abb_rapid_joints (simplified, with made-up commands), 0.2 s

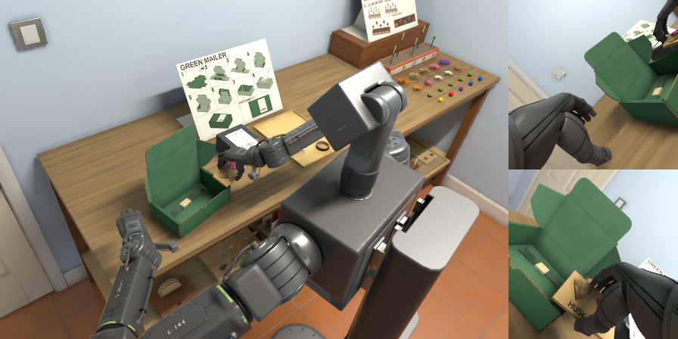R joints 74 51 -97 126 14 -65 84, 507 -119 908, 30 6 -95, 94 18 30, 53, tips 13 5 104, 17 70 106, 3 71 105, -10 70 102, -23 67 92. L joints 33 74 -55 124 11 -26 63, 507 225 923, 45 -20 -87, -79 35 -50, 53, tips 12 -6 104, 18 -73 105, 3 -72 105, -10 -72 103, -23 -74 92. Torso joints 708. Base. Camera -147 551 1770, 47 -57 -67, -74 -67 5
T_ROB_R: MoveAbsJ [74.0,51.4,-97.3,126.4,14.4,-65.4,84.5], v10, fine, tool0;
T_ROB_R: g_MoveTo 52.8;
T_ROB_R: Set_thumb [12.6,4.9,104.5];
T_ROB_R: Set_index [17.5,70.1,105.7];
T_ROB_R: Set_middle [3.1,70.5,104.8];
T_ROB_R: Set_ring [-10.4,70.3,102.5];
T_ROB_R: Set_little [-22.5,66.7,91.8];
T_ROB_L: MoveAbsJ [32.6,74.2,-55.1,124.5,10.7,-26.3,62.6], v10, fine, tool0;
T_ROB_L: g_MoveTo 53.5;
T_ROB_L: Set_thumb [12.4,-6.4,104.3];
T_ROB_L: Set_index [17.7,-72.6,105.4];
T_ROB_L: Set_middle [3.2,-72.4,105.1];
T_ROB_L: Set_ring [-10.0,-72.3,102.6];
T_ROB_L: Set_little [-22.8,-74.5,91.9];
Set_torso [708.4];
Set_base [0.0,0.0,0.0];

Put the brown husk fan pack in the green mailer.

T_ROB_R: MoveAbsJ [74.1,37.8,-96.7,120.3,16.3,-73.9,88.0], v300, fine, tool0;
T_ROB_R: g_MoveTo 38.1;
T_ROB_R: Set_thumb [12.2,21.9,103.5];
T_ROB_R: Set_index [17.8,61.8,105.3];
T_ROB_R: Set_middle [3.3,66.2,104.1];
T_ROB_R: Set_ring [-10.0,67.2,102.4];
T_ROB_R: Set_little [-22.6,66.7,91.8];
T_ROB_L: MoveAbsJ [32.5,74.3,-55.0,124.5,10.7,-26.3,62.7], v10, fine, tool0;
T_ROB_L: g_MoveTo 53.8;
T_ROB_L: Set_thumb [12.4,-6.5,104.3];
T_ROB_L: Set_index [17.4,-73.3,104.7];
T_ROB_L: Set_middle [3.2,-72.7,105.1];
T_ROB_L: Set_ring [-10.0,-72.4,102.6];
Set_base [0.0,-0.1,0.0];
